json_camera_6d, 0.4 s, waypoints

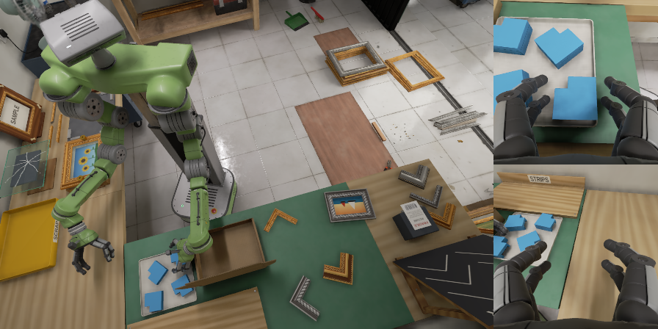R -612 405 990, 40 90 16, -89 43 -14, 86, tips 18 -51 146, 18 51 147, -18 51 147, -18 -51 147. L -314 415 1077, -55 51 66, -25 -86 45, 86, tips 18 51 146, 18 -51 147, -18 -51 147, -18 51 147. Base. Camera 1162, -8 -45 -89
{"right": {"position": [-0.612, 0.405, 0.990], "rotation": [0.191, 0.083, -0.978, -0.894, 0.425, -0.139], "gripper": 0.086, "thumb": [0.018, -0.051, 0.146], "index": [0.018, 0.051, 0.147], "middle": [-0.018, 0.051, 0.147], "ring": [-0.018, -0.051, 0.147]}, "left": {"position": [-0.314, 0.415, 1.077], "rotation": [-0.795, -0.081, -0.601, -0.253, -0.856, 0.451], "gripper": 0.086, "thumb": [0.018, 0.051, 0.146], "index": [0.018, -0.051, 0.147], "middle": [-0.018, -0.051, 0.147], "ring": [-0.018, 0.051, 0.147]}, "base": [0.000, 0.000, 0.000]}

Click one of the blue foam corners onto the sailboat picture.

{"right": {"position": [-0.612, 0.405, 0.990], "rotation": [0.191, 0.083, -0.978, -0.894, 0.426, -0.138], "gripper": 0.087, "thumb": [0.018, -0.052, 0.147], "index": [0.018, 0.051, 0.147], "middle": [-0.018, 0.051, 0.147], "ring": [-0.018, -0.051, 0.147]}, "left": {"position": [-0.314, 0.413, 1.077], "rotation": [-0.796, -0.080, -0.601, -0.255, -0.855, 0.452], "gripper": 0.086, "thumb": [0.018, 0.051, 0.146], "index": [0.018, -0.051, 0.147], "middle": [-0.018, -0.051, 0.147], "ring": [-0.018, 0.051, 0.147]}, "base": [0.000, 0.000, 0.000]}
